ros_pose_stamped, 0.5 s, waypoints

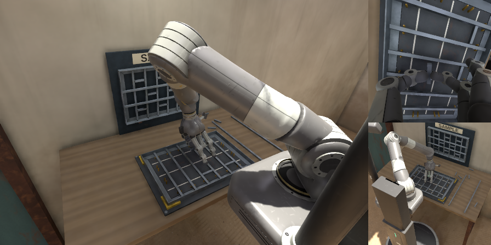R 512 43 69, -11 -15 -98, -97 -18 14, 3, tips 0 -15 157, 30 95 176, 0 11 159, -30 100 174. Base. Camera -110 457 680, 74 -41 -53, -47 -88 3
pose: {position: {x: 0.5125, y: 0.0435, z: 0.0686}, orientation: {x: 0.769, y: -0.632, z: 0.005, w: 0.095}}
gripper: {position: 0.0032}
thumb: {thumb_x: 0.0000, thumb_y: -0.0153, thumb_z: 0.1566}
index: {index_x: 0.0303, index_y: 0.0945, index_z: 0.1761}
middle: {middle_x: 0.0000, middle_y: 0.0112, middle_z: 0.1591}
ring: {ring_x: -0.0303, ring_y: 0.1004, ring_z: 0.1744}
base: {forward: 0.0000, left: 0.0000, turn_left: 0.000}

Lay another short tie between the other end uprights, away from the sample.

pose: {position: {x: 0.4075, y: 0.1505, z: 0.0609}, orientation: {x: 0.718, y: -0.685, z: 0.008, w: 0.124}}
gripper: {position: 0.0000}
thumb: {thumb_x: 0.0000, thumb_y: -0.0023, thumb_z: 0.1485}
index: {index_x: 0.0303, index_y: 0.0944, index_z: 0.1761}
middle: {middle_x: 0.0000, middle_y: -0.0103, middle_z: 0.1447}
ring: {ring_x: -0.0303, ring_y: 0.1007, ring_z: 0.1743}
base: {forward: -0.0001, left: 0.0000, turn_left: 0.000}
